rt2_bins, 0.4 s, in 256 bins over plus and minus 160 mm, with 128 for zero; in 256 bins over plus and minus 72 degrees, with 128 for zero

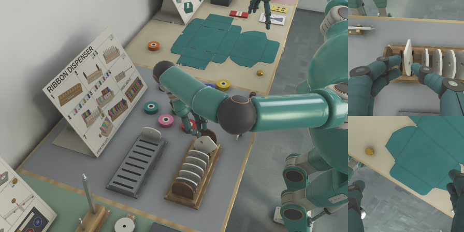R 380 -402 983, 0 0 -100, 57 -82 -1, 126, tips 0 -75 146, 12 74 147, -12 74 147. L 469 258 901, -50 1 -87, 6 100 -2, 14, tips 0 16 145, 12 -15 147, -12 -15 147. Base. Camera 284 1079 1750, 23 -69 -68, -95 -31 -1

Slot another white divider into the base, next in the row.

0 128 128 128 128 128 128 0 128 128 128 128 128 128 128 128 128 117 128 111 128 128 128 226 128 128 128 128 128 128 128 128 128 128 128 128
